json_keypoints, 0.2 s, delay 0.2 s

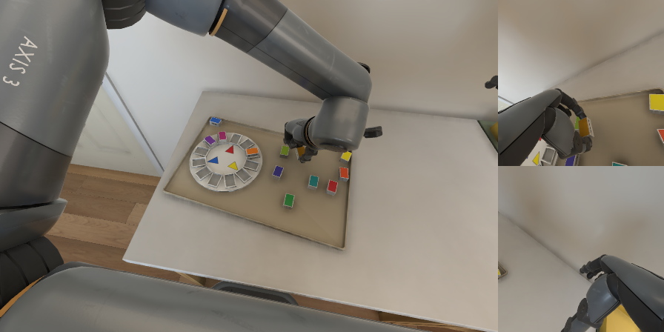R 518 -418 1025, 0 0 -100, 100 0 0, 96, tips 17 -13 122, 29 106 123, 6 107 125, -18 107 121. L 490 -63 841, 1 -1 -100, -90 -43 0, 16, tips 16 -24 123, 26 -69 125, 6 -44 68, -13 -41 61. Camera 121 12 1276, 57 10 -82, 17 -99 0
{"right": {"points": [518.5, -418.5, 1145.4, 460.4, -418.3, 1025.4, 576.4, -418.5, 1025.3], "thumb": [16.9, -12.7, 121.9], "index": [29.1, 106.0, 123.5], "middle": [5.6, 107.0, 124.6], "ring": [-18.0, 106.8, 121.1]}, "left": {"points": [489.5, -61.3, 960.6, 473.9, -70.7, 840.6, 506.8, -55.2, 840.7], "thumb": [16.0, -23.8, 123.4], "index": [25.6, -69.4, 124.9], "middle": [5.6, -44.0, 67.8], "ring": [-13.3, -41.1, 60.6]}}

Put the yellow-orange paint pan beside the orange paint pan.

{"right": {"points": [518.6, -418.2, 1145.4, 460.5, -418.1, 1025.4, 576.5, -418.3, 1025.3]}, "left": {"points": [469.9, 7.1, 959.5, 464.9, -3.4, 839.6, 475.3, 15.4, 839.4], "thumb": [17.6, -28.6, 122.9], "index": [25.6, -64.1, 123.9], "middle": [5.6, -44.0, 67.7], "ring": [-13.3, -41.9, 59.7]}}
